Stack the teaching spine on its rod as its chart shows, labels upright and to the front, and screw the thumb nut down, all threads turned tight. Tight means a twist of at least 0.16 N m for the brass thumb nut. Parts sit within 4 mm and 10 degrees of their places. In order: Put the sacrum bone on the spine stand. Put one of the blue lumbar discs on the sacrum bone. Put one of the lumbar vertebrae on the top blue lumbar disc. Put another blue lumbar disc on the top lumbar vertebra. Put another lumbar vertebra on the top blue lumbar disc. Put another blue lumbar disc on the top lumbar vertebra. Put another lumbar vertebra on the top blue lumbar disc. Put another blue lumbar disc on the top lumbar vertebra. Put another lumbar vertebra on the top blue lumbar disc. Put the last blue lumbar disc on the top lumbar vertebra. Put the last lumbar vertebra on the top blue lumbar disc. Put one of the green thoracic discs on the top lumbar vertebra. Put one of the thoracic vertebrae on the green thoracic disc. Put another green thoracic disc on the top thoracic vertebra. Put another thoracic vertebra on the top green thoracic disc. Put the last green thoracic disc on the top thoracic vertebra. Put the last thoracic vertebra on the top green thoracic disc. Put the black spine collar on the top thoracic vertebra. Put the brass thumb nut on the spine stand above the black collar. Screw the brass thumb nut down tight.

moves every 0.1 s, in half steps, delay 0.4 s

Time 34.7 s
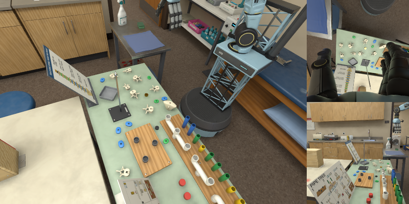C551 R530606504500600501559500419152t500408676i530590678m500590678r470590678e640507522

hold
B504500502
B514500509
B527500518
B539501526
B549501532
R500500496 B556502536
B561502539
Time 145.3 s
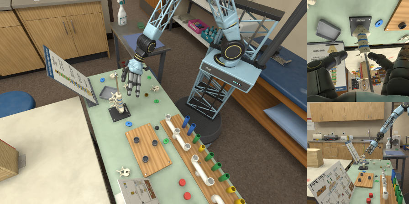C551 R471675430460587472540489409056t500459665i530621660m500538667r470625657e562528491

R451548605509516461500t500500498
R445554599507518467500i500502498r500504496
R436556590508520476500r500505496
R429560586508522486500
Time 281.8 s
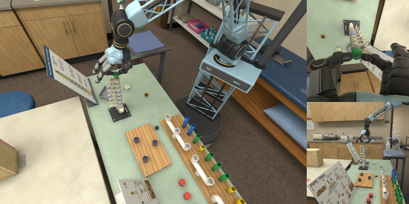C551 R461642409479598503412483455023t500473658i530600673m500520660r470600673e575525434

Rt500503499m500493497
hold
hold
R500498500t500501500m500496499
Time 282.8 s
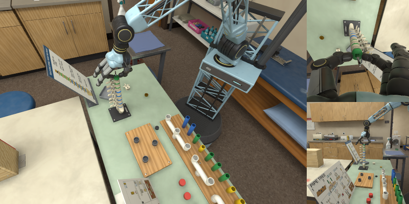C551 R461646409479598503412483455023t500474658i530600673m500520661r470600673e574526433

Rt500491501i500518488m500510500r500516490
Rt500494500i500515489r500515489
Ri500511492r500511492
Ri500507495m500502499r500508494
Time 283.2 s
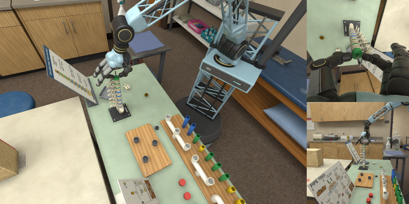C551 R461646409479598503412483455028t500472658i530604672m500523661r470604672e574526433

R500496500r500505496
R500492500i500501499
R502484499
R502474499i500501499r500502498
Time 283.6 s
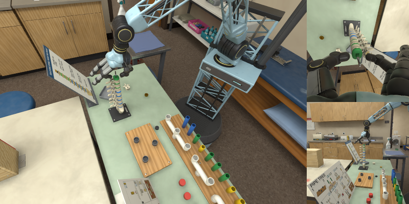C551 R461646409479598503412483455043t500466658i530623659m500532661r470621660e574526433

R500460500
R500448504500502500500t500499500m500502500
R502444518497510499500t500498500m500503501
R503454534497518499500
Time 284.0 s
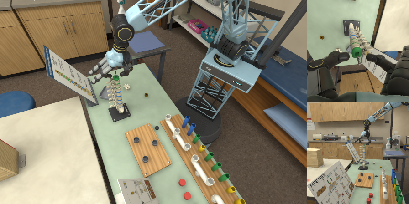C551 R461643409479598503412483455044t500465658i530624657m500532660r470623659e576525434

R505486553494530499500
R507520567491544496500
R507544571489556498500
R507554567489562498500
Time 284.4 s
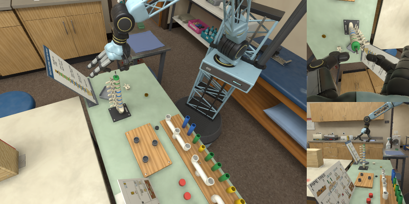C551 R461633411479598503410482460046t500464658i530625657m500534660r470623659e579522437

R508556561488566496500
R506556558486568497500
R504558554489568498500e479518482
R505558549489568498500e476522477
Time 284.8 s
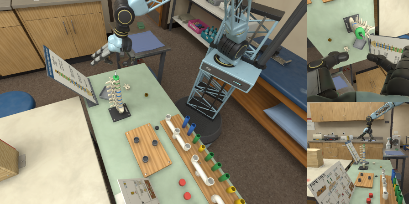C551 R463638426482598503402482495048t500464658i530625657m500535661r470623659e578522438

R505558544491568496500e475524480
R506558546491570496500
R506558543491570496500
R504558540492570498500
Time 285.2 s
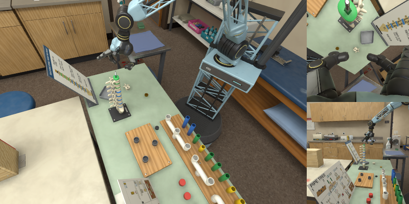C551 R464650438486599502412486546048t500463658i530625657m500535661r470623659e573525436

R503558538493570497500
R505560537492570495500
R505562537493570497500
R504564536495568496500
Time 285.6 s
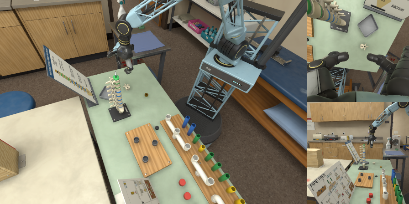C551 R466665448490599502455494589048t500463658i530625657m500535661r470623659e567532432

R504568533495568496500
R504572533496568498500
R504574533498566497500
R504574528498564497500
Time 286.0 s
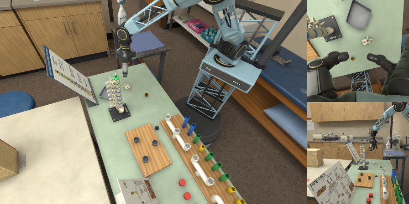C551 R466676455493600501500499600048t500463658i530625657m500535661r470623659e559540428

R503576527498560497500
R503576524498552497500
R501572516499542498500
R501564509501532497500
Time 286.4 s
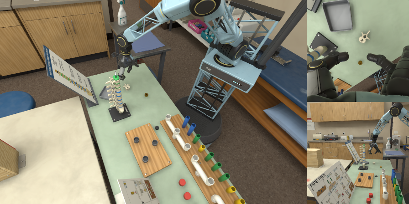C551 R467694463497600501555501584048t500463658i530625657m500535661r470623659e549552424

R502554506500520500500
R502542503500510500500
R502522503
hold
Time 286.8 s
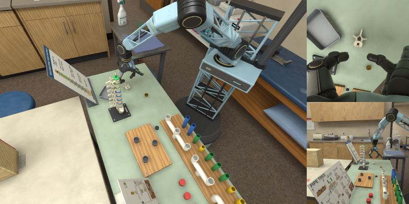C551 R467708466500600500578500562048t500463658i530625657m500535661r470623659e541565422

hold
hold
R501518497
R500534496e490522495
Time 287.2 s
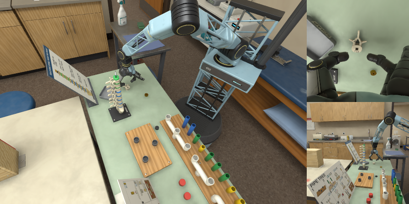C551 R468716467500600500582500557048t500463658i530625657m500535661r470623659e539568422

R500544496e485530495
R501542497e486526500
R503536501e488522503
R499528503e490516504
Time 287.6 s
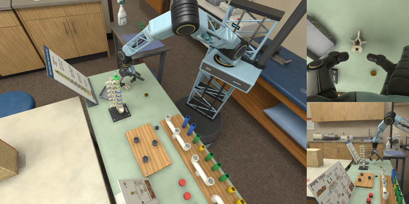C551 R468718467500600500582500557048t500463658i530625657m500535661r470623659e537571422

R500520500e492512503
R500514500t500501500m500498500r500502498e496508500
R500508500t500504500m500495500
hold
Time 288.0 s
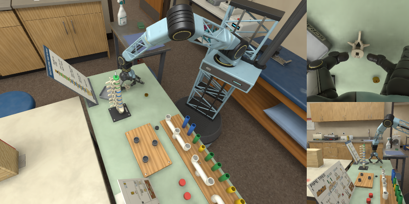C551 R468727467500600500582499557048t500463658i530625657m500535661r470623659e535576422

hold
R500500500t500503500m500495500
Rt500506500m500494500
hold
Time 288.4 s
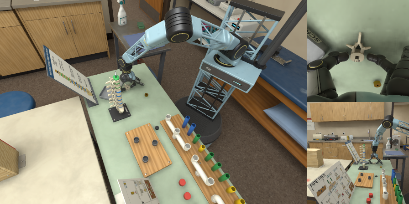C551 R468730467500600500582500557044t500465658i530625657m500532661r470622659e534578422

Rt500502500m500499500
Rt500500499i500499501m500496498r500502498
Rt500502498i500493506m500493496r500498502
Rr500493506
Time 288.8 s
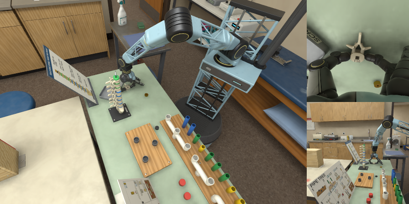C551 R468730467500600500582500557035t500469658i530625657m500527661r470622659e534578422

Rt500504498i500493506m500493497r500491507
Ri500492506m500494498r500491507
Ri500492506r500493505
Ri500492506r500493505
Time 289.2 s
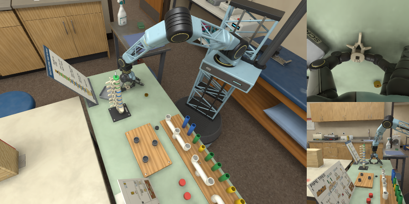C551 R468730467500600500582500557033t500469658i530620661m500526660r470620662e534578422

R499500498i500492505
R499494498i500492505r500494504
R500488500
R500480500i500492505r500496503
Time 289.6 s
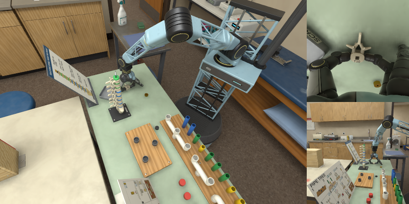C551 R468729467501600501582499557033t500470658i530613666m500526660r470613667e534578422

R500470500i500492504r500496502
R501454497498498501500
R501440497500494500500i500496502r500499500
R498422497500486500500i500495502r500497502
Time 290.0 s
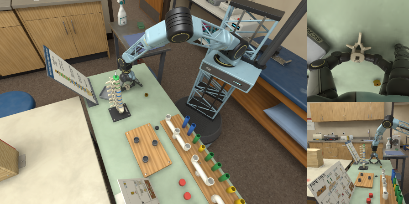C551 R468727467500600500582499557033t500470657i530606671m500526660r470608670e535576422

R496410490500480500500i500495502r500495503
R495398484500472500500
R493390478502464499500r500498501
R490384473502458499500
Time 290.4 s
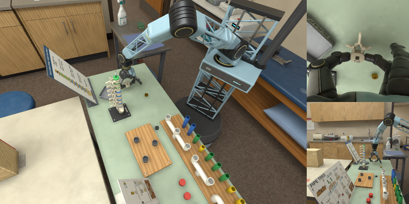C551 R467714466500600500579500561033t500470657i530599675m500526660r470605672e540567422

R490382469499454498500e549440502
R489384464499452498500e546444506
R490388459501450497500r500499500
R489390457502448499500
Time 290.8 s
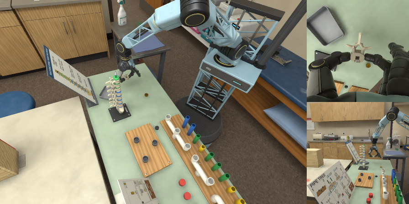C551 R466691462499600500561500579033t500470657i530595676m500526660r470601674e550552422

R489392453500448500500
R488394448499448498500r500497501
R489398445499448498500
R489398438499450498500r500496502
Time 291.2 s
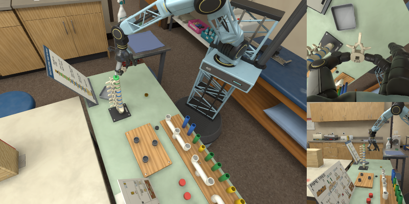C551 R464669454500600500532500595033t500470657i530595676m500526660r470600674e560540424

R490400433500452500500
R492408427500456500500
R493420426501462497500
R494434428501468497500
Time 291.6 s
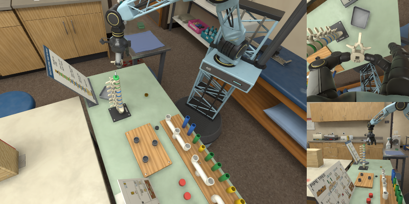C551 R462643441499600500488500599033t500470657i530595676m500526660r470597675e568532428

R497448428499474498500
R503466430497480499500
R504482436498486501500
R506494449500492500500
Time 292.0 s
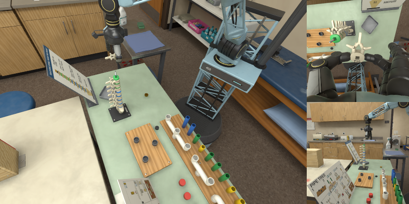C551 R460626428500600501461499592033t500470657i530595676m500526660r470595676e572530428

R506502461
R505504478
hold
R500498500
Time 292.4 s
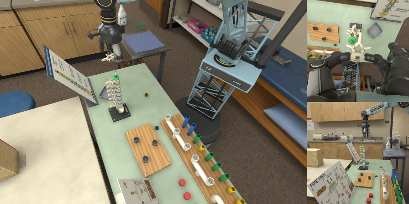C551 R461620412500600501449499586033t500470657i530595676m500526660r470595676e573530425

R498498501
R500504500
R500520500
R500536500500502500500
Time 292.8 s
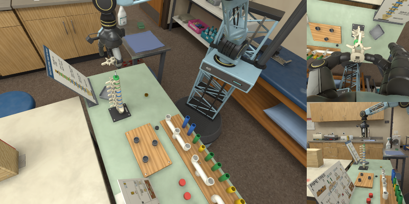C551 R461620409500600500449500586033t500470657i530595676m500526660r470595676e574531424

R500544500
R501544502
R501538502
R498530501
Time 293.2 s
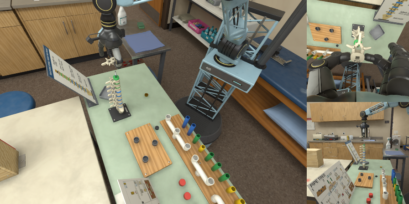C551 R461623409500600500449500586033t500470657i530595676m500526660r470595676e573531423

R500524500
R501522502e499508491
R501524502
R500528500
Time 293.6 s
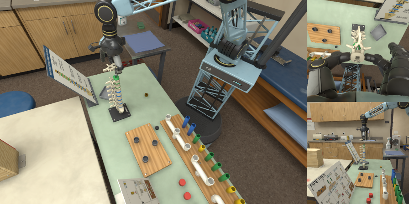C551 R461632409500600500449500586033t500470657i530595676m500526660r470595676e571533422

R500532500
R500530500
R500522500
R501512502
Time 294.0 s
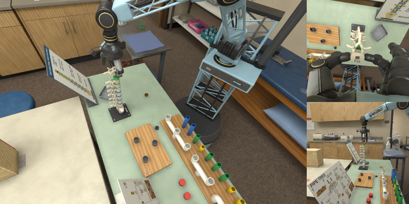C551 R461638409500600500449500586033t500470657i530595676m500526660r470595676e570535420

R501508502
R500508500
hold
R500502500
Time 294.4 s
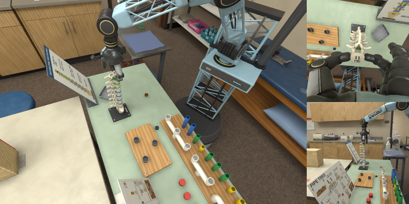C551 R461643409500600500449500586033t500470657i530595676m500526660r470595676e569536419

hold
hold
R500498500t500502499m500497499
Rt500499500m500499500
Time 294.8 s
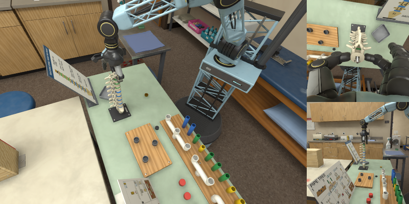C551 R461645409500600500449500586033t500470657i530595676m500526660r470595676e569537419

R500498500m500501500
Rt500499500
Rt500499500m500501500
Rt500498500m500501500
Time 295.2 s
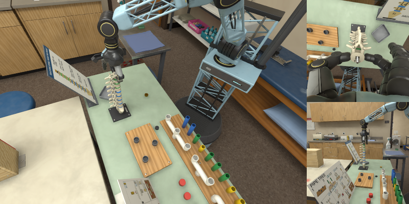C551 R461644409500600500449500586033t500470657i530595676m500526660r470595676e569537419

Rt500494500i500502499m500505500r500502499
Rt500493503i500515492m500509502r500515491
Rt500495503i500517491m500507502r500517491
Ri500517490r500516490
